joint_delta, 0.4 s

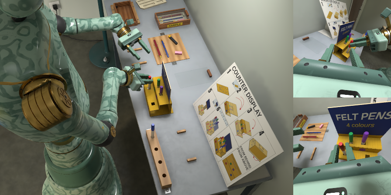R joints 22 -2 -71 77 126 74 54, 432 83 130, 81 13 -57, 16 -99 0, 21. L joints 11 25 -9 69 130 -82 104, 450 204 168, 34 -91 -25, -94 -35 -1, 50. Torso joints 505. Base. Camera 113 -744 1268, 20 53 -82, 94 -35 0

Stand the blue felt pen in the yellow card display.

R465563500683441663402510 L500500500501499501500500
